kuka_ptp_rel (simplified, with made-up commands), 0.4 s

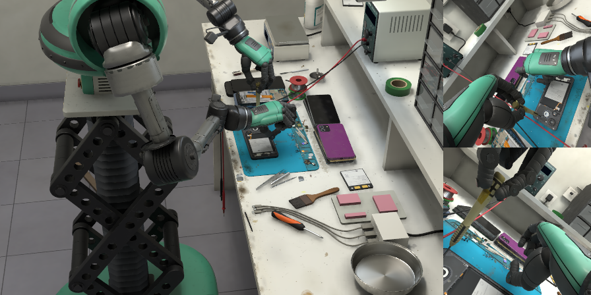R joints 18 20 -73 93 122 56 -87, 429 51 816, 61 12 -79, 77 16 62, 16, tips 17 25 106, 17 68 107, 6 44 74, -10 41 66, -21 39 60. L joints 28 69 -59 131 33 -46 35, 362 143 897, 4 -3 -100, -82 56 -5, 5, tips 16 -38 124, 24 -57 125, 6 -58 124, -10 -43 56, -22 -42 51. Torso joints 342. Base. Camera 75 -1509 1888, 9 81 -58, 99 -12 -1

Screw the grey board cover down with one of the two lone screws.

L: PTP_REL {A1 -0.17, A2 -0.15, A3 -0.08, A4 -0.16, A5 -0.31, A6 0.10, A7 0.07}
L: GRIP(0.0)
